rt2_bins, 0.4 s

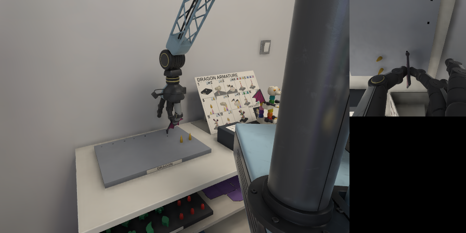R 594 453 91, 5 3 -100, 79 61 5, 0, tips 0 -11 175, 30 101 174, 0 10 177, -30 101 173. Camera -233 291 409, 93 17 -34, 17 -98 -4

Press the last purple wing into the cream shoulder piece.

0 128 128 131 128 128 128 255 128 128 128 128 125 129 128 128 128 128 124 129
